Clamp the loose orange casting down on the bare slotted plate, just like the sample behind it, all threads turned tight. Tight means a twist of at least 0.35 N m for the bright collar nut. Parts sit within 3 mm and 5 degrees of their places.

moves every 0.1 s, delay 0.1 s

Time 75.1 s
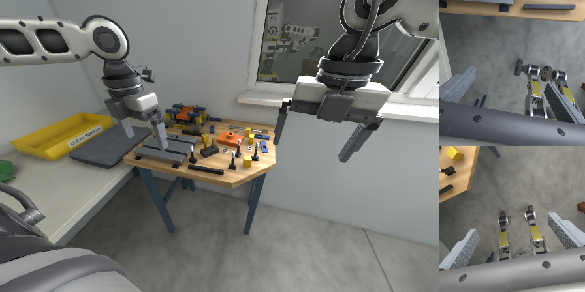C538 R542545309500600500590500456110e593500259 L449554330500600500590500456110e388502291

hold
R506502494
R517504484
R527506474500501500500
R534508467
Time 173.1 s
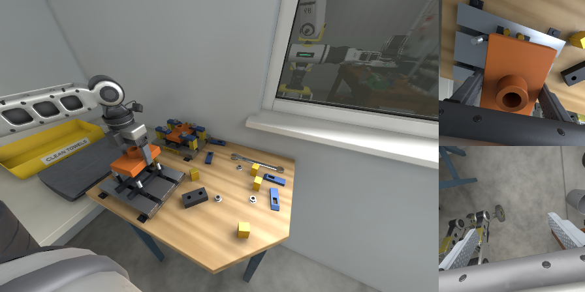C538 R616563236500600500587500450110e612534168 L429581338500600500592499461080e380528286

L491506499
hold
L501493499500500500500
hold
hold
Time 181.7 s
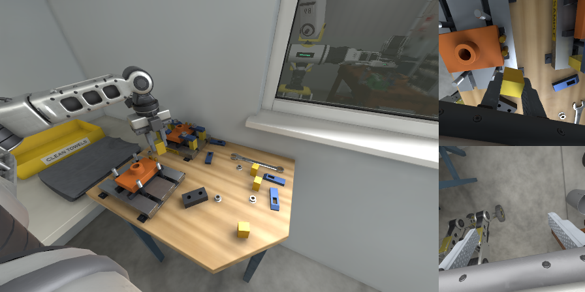C538 R616563236500600500587500450110e612534169 L440574353500600500569500572029e389530301

L448494511500484501500
L448503510500484500500
L452513509500485500500
L465529506500489501500
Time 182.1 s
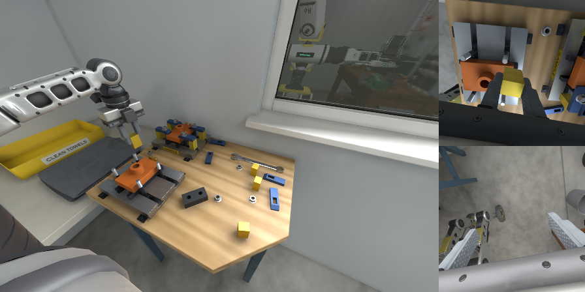C538 R616563236500600500587500450110e612534169 L418574357501600500550500586029e384529294

L479541504500494501500
L491540502
L497531500501499500500
L500517500
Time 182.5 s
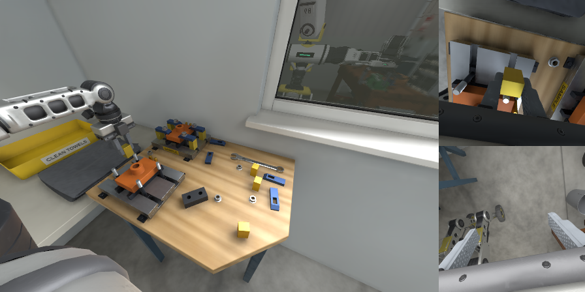C538 R616563236500600500586500450110e612534169 L409590359500600500543500590029e383530292

L501505500500500500500
L501499500
hold
hold
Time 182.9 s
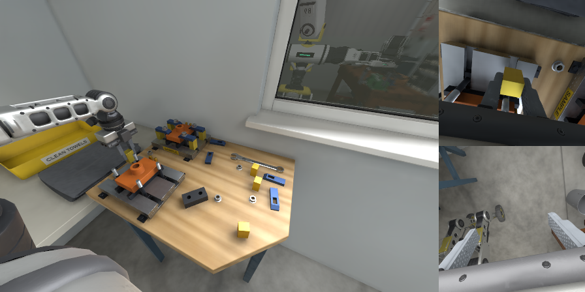C538 R616563236500600500586500450110e612534169 L409592359500600500543500590029e383530292

hold
L501503499500500499500
L501508499
L500510499
L500508500
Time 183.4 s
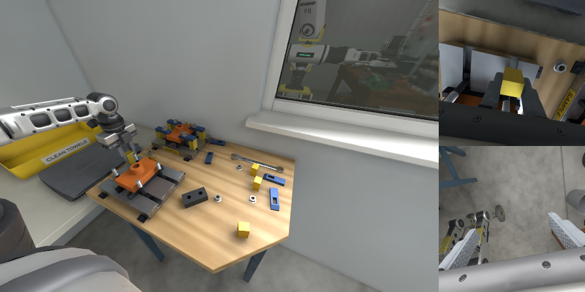C538 R616563236500600500587500450110e612534169 L410595359501600500543500590029e383530292

L500506500
L500505500
L500503500
hold
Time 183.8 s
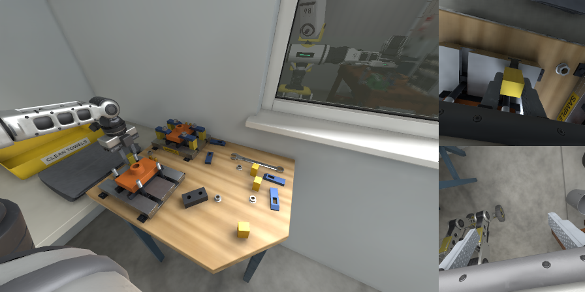C538 R616563236500600500587500450110e612534169 L409598359501600500543500590029e383531293

hold
L500500500500500500512
hold
hold
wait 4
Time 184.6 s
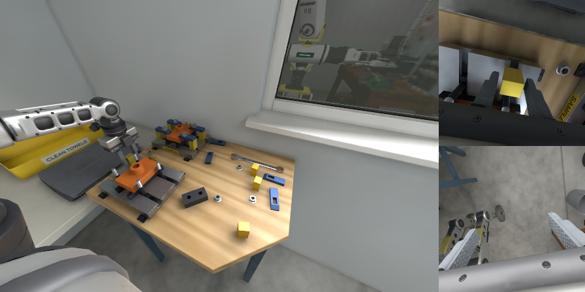C538 R616563236500600500586500450110e612534169 L409598359501600500543500590041e383531293

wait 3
L503485498500501500500
L508471495500503500500
L520466488500507500500
L531469481499510500500
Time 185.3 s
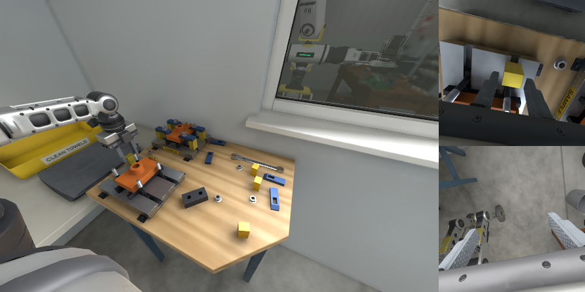C538 R616563236500600500586500450110e612534169 L412590357501600500546500589041e382530291

L540477477499513500500
L544485474500515500504
L546493472500515500500
L547498472500515500500
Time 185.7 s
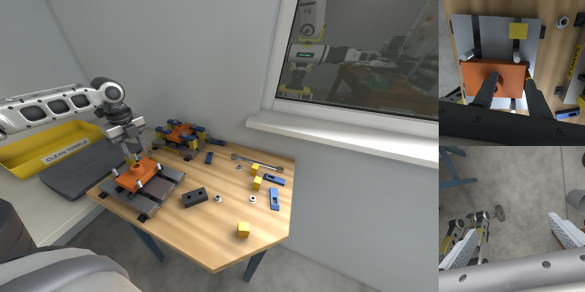C538 R616563236500600500587500450110e612534169 L429581347500600500563500578045e383530292

L547502472499515500500
L546504472499516499500
L546506472500516499500e514503522
L546507473500515500500e519502526
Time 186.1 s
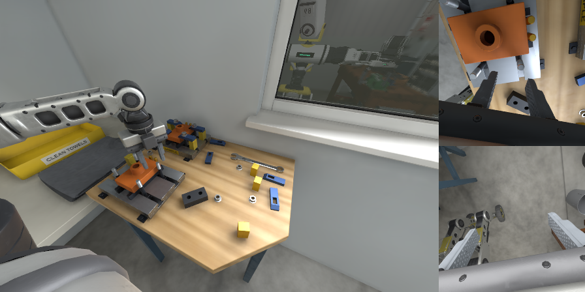C538 R616563236500600500587500450110e611534169 L449582334500600500579500561045e388532300

L547508473500515500500e524503530
L546509473500515500500
L546509473500515500500
L546510472499515499500
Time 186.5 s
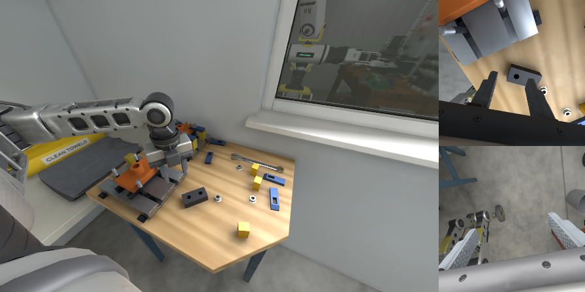C538 R616562236500600500587500450110e612534169 L469585323499600500591500542045e401534314

L546511472499515499500
L545510473500515500500
L546510473500515500500
L546510472500515499500e556509519
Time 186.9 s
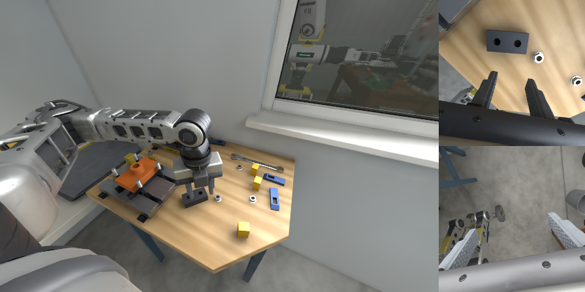C538 R616562236500600500586500450110e612534169 L489590311499600500598501520045e422539325

L546510472500515499500e558508514
L544509474500515499500e558508508
L538508477500513500500e547507505
L528506483500510500500
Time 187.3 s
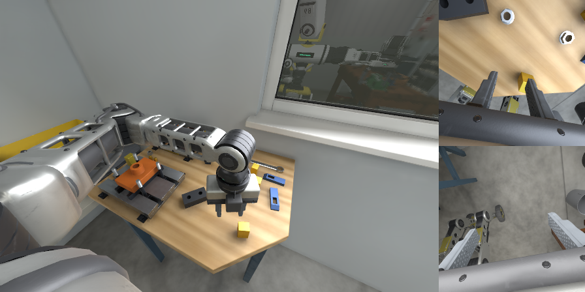C538 R616563236500600500587500450110e611534169 L508594299500600500600500498045e446542330

L515503491
L505501497
hold
hold
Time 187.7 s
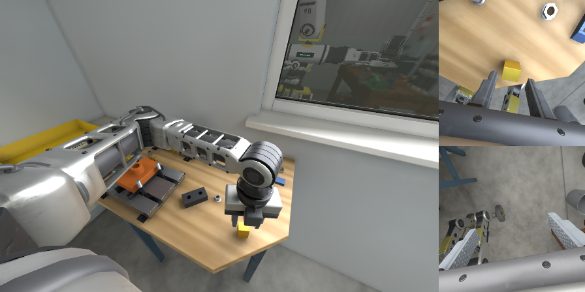C538 R616563236500600500587500450110e612534169 L514595295500600500600501492045e451543329

L499510501
L498520502
L498520501
L500514500
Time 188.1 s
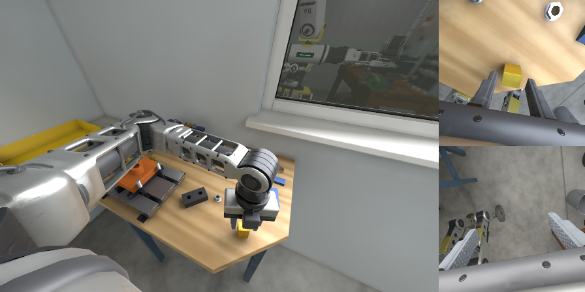C538 R616563236500600500587500450110e612534169 L514601296500600500600500492045e450546329

L500511500
L500509500
L500505500
L500502500
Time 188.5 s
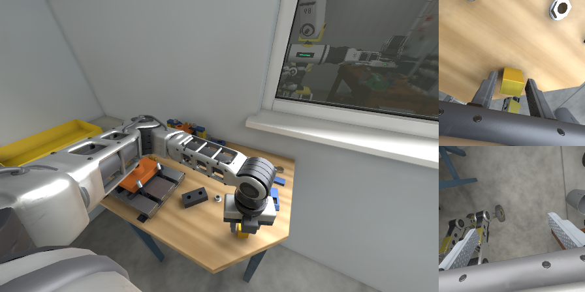C538 R616563236500600500586500450110e612534169 L514605296500600500600500492045e450548328

hold
L500500500500500500460
L500500500500500500460
L500500500500500500466
hold
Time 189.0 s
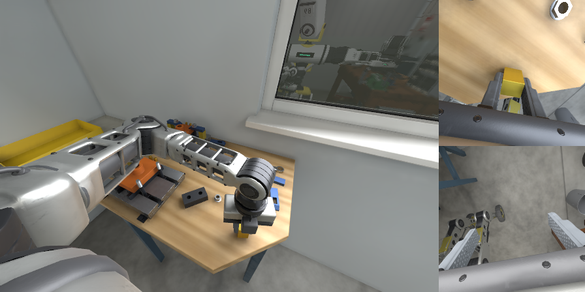C538 R616563236500600500587500450110e612534169 L514605296500600500600500492029e450548328

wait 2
L495485502500499500500
L488470505500497500500
L476463509500493499500
L465464513500489500500
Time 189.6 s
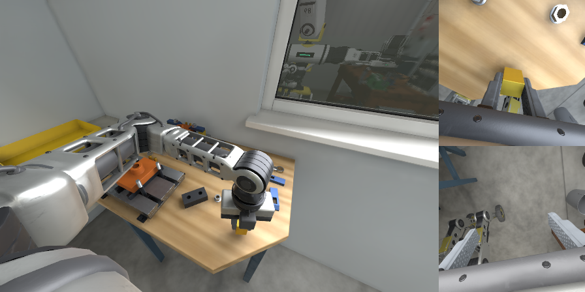C538 R616563236500600500587500450110e611534169 L510597297500600500600500495029e443543329

L457468517500487500500
L454473518500486500500e444480489
L452478519500485501500
L451480519499485501500
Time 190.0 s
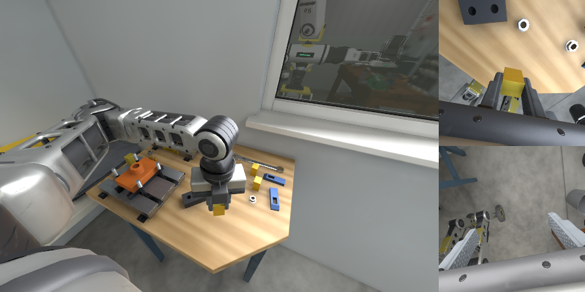C538 R616563236500600500587500450110e612534169 L492584304501600500599499515029e420536325

L450483519499484500500
L449485520500484500500
L449486520501485501500
L449487520500485501500
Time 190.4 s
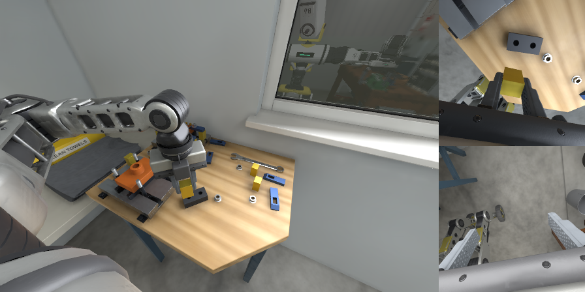C538 R616562236500600500586500450110e612534169 L470577313501600500593500538029e396531309

L449488520500484500500
L448489520500484500500
L448491520500484501500
L448493520500484501500
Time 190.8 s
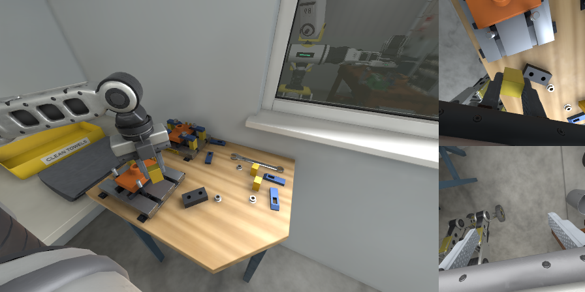C538 R616562236500600500586500450110e612534169 L448573322501600500581500558029e382529290

L448494520500484501500
L448495520501484501500e489500473
L448498520501484500500
L448502520500484500500
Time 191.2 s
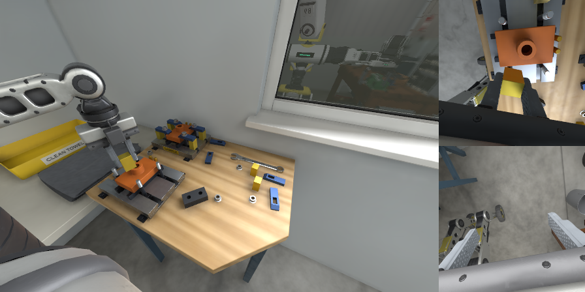C538 R616563236500600500587500450110e612534169 L425571330500600500565500576029e376528277

L449508520500484501500
L453516519500486501500
L465530514500490500500
L479541509501493500500
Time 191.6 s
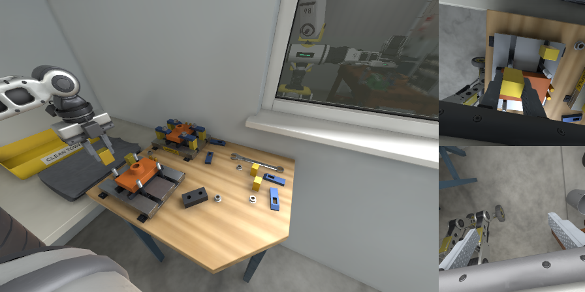C538 R616563236500600500587500450110e612534169 L404576339501600499547500588029e375527273

L491541504
L498534501500499501500e500504503
L501519500e501503504
L502505500e500501501
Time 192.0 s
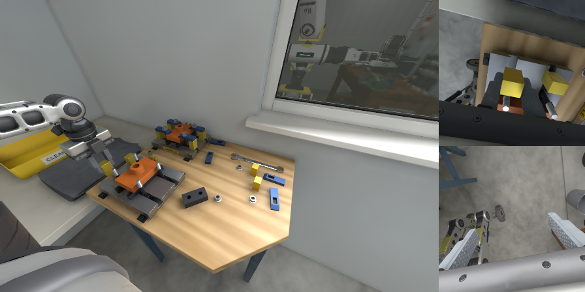C538 R616563236500600500587500450110e612534169 L400592340500600500542500591029e376527273

hold
hold
L500504500
L501508500500501499500
